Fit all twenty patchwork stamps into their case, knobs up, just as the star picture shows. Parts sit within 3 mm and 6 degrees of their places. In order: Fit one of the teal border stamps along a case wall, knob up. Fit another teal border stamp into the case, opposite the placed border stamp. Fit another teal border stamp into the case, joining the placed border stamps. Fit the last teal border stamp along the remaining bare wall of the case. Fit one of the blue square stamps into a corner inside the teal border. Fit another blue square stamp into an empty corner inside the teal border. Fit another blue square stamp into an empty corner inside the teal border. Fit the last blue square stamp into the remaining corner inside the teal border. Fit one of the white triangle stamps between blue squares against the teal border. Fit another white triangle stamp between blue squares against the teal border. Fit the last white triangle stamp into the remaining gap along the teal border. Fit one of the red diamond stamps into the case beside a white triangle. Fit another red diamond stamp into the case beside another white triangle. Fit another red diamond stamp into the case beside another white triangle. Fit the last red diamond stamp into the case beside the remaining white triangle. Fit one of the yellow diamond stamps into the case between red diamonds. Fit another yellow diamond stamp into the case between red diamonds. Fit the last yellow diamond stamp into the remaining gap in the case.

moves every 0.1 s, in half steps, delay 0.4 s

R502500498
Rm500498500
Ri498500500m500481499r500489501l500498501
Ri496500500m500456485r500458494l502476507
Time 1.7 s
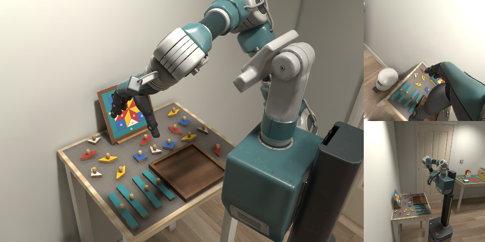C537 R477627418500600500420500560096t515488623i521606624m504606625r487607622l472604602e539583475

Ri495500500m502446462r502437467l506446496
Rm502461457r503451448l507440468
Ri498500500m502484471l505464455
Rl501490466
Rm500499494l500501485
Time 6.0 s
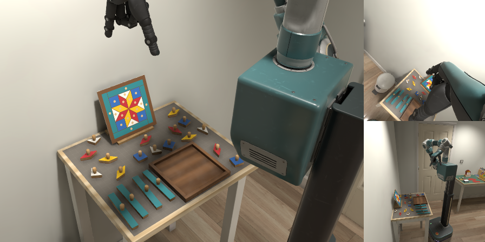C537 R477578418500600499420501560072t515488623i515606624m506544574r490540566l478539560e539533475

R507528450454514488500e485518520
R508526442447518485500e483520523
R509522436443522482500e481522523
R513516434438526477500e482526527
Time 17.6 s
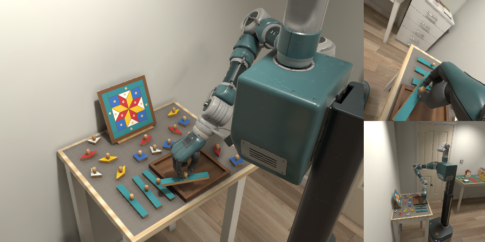C537 R508708459499600500412499452001t515535625i516559626m506544565r490541558l479541552e564620535

R524512515502480500500e488470500
R513508506502488498500e490484499
Re496492501
R502502498
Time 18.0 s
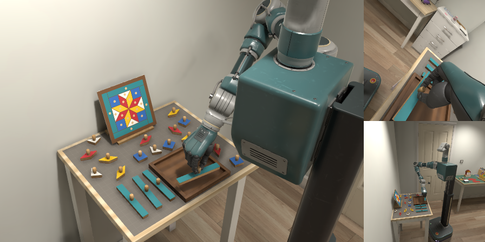C537 R520708466499600499432498427001t515535625i516559626m506544565r490541558l479541552e573611538

R501500496
hold
hold
hold
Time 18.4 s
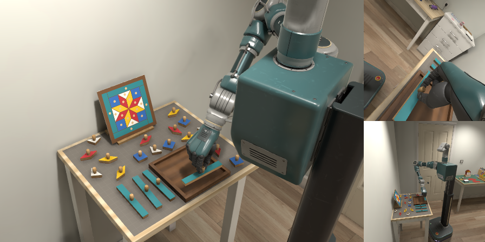C537 R522710468499600499437499422001t515535625i516559626m506544565r490541558l479541552e572607538

hold
R502512498498494498500e490500499
R502524500496488499500e477502497
R500528498
R502526498
R504522497
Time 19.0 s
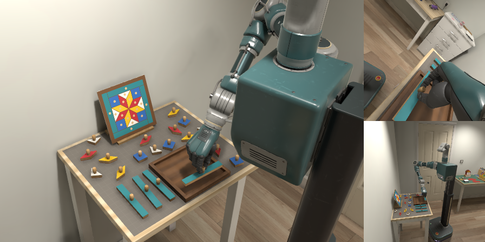C537 R522710468499600500437499422001t515535625i516559626m506544565r490541558l479541552e572607538

R501520496
R499518492
R499514490
R499508492
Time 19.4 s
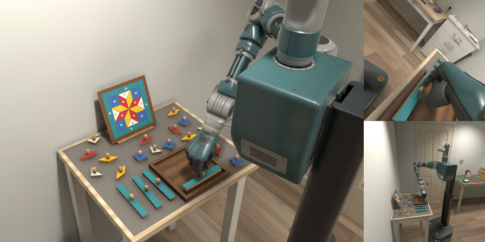C537 R523715468500600497441498419001t515535625i516559626m506544565r490541558l479541552e569610537

hold
hold
hold
hold
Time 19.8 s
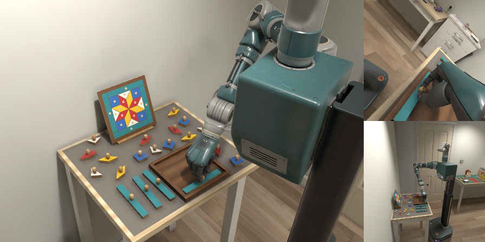C537 R523719467500600497441498419001t515535625i516559626m506544565r490541558l479541552e569615537

R499498496500500498500
hold
R499500496500500498500t502509498r499501500
hold
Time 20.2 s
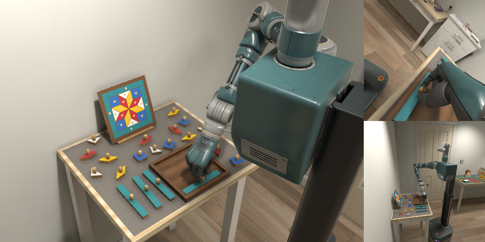C537 R523720467500600498441498419001t515535625i516559626m506544565r490541558l479541552e569615537

hold
hold
hold
R501500496
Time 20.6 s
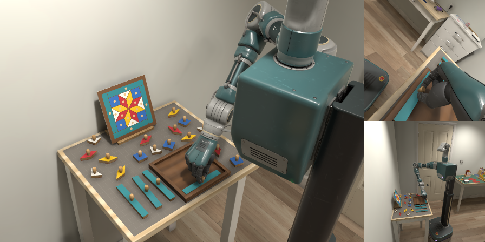C537 R523720467502600497441499419001t515535625i516558626m506544565r490542558l479541552e568615537

hold
R501500494
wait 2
R501500496t502507498i501494498
R501502496t500502499i500498499
Rt500499500i500501500
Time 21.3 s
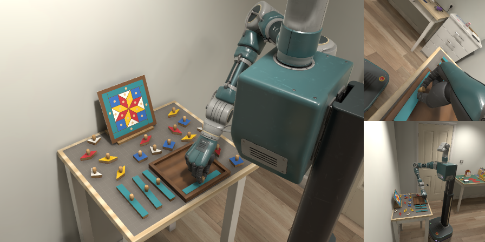C537 R523720467502600497441499419002t515534625i516558626m506544565r490542558l479541552e567615537

Rt500499500i500501500
Rt501498500i500502500
R502498498t501498500i500503500
R502490498t500494500i499506500m500500501r500500501l500500501
R500478498t500493500i499508500m500499505r500500503l500498503
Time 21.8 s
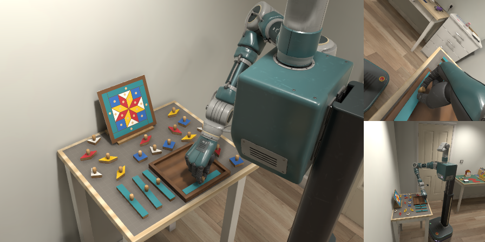C537 R523720467502600497441499419003t515533625i516559626m506544565r490542558l479541552e568615537

R500468498500500500500t500495499r500500504l501497503
R497466494m500501504r500500504l501498503
R480472489m500501503r500500503
R459482482m500500502l500500502
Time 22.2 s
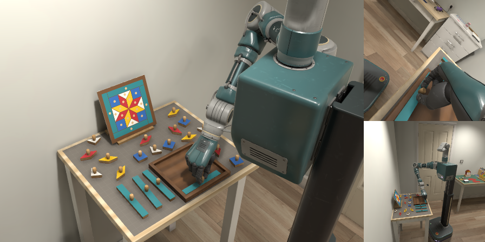C537 R523719467502600497441499419008t515530625i516563626m506544565r490542558l479541553e568614537

R428492474500502500500m500500503r500500502
R406498467
R400498462502502502500l500501501
R400498462r500499501
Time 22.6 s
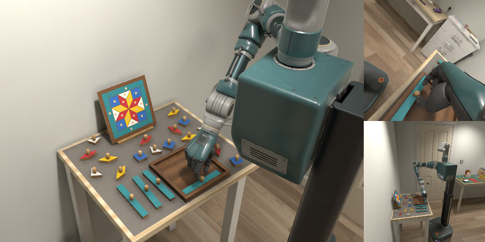C537 R522713466501600497441498419016t515525624i515569626m506544570r490542562l479538556e566609537

R402498462502502502500l500501501
R400498462r500499501l501500501
R400504462502502502500
R402510464
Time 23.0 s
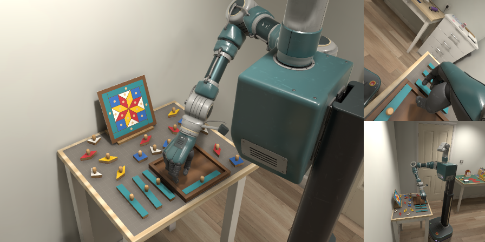C537 R503712460502600497440499420016t515525624i515569626m507544574r490542564l478538558e549610532

R423514471500502502500
R447512479
R476508489
R492502497
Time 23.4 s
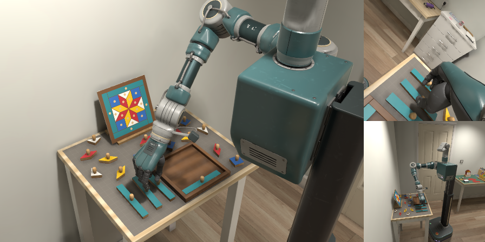C537 R481712452501600499439500420016t515525624i515569626m507544574r490541566l479539559e528607520

hold
R502500498
hold
hold
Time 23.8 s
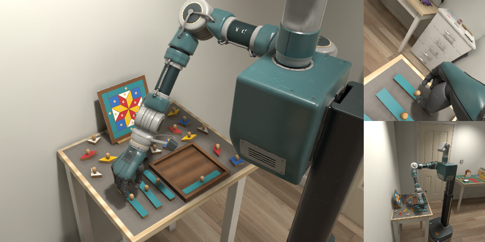C537 R468715448501600499439500421016t515525624i515569626m507544574r490541566l479539559e515604508

hold
hold
R504500497
hold
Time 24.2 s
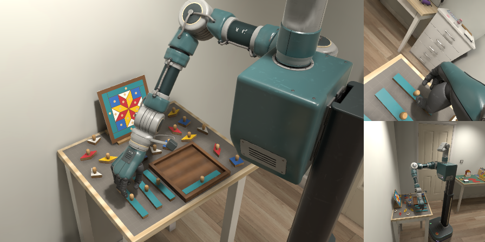C537 R468715448500600499439499421016t515525624i515569626m507544574r490541566l479539559e515604508

hold
R502500498
hold
hold
R500518498502500500500t500504500i500494500
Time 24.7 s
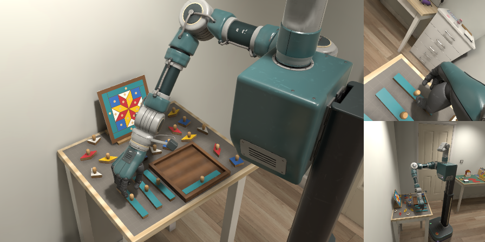C537 R468715448500600499439499421016t515525624i515569626m507544574r490541566l479539559e515604509

R500534498
R500536498t500504500i501494500
R500528498t500504500i501494500
Ri501494500
R501504496t500503500i501494500
Rt500504500i501494500
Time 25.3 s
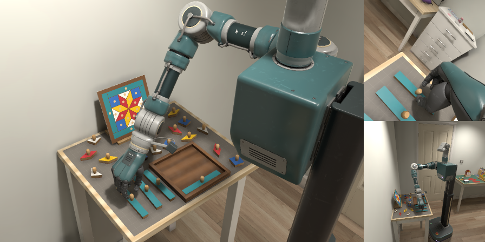C537 R468719448501600500439500421011t515528624i515565626m507544574r490541566l479539559e515607508

Rt500501500i500497499
R502498498t500505498i500494497m500500499r500500499l500501499
R502494498t501507498i501492497m500500497r500500497l500500497
R501482496t501508498
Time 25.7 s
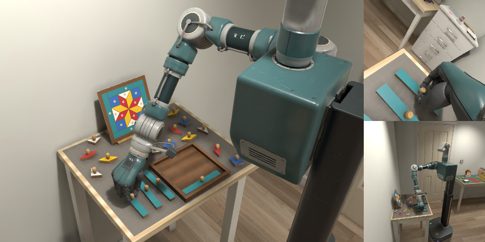C537 R468722449501600500439500421005t515531624i516559626m507544574r490541566l479539559e515610507

R501470496m500500497r500500497l501500497
R502460498m500500497r500500497
R504456497m500500497l501501498
R509458505500508500500m500500497r500500497l500501498
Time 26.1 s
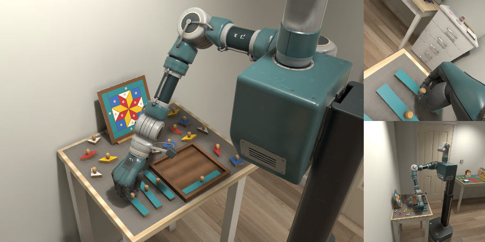C537 R468722449500600500439500421003t515532624i516556625m507544573r490541564l479539558e515610508

R514462514500516500500
R524472529500526500500m500500497r500501498l500501498e592566578
R529482536500534500500
R532492542502538500500
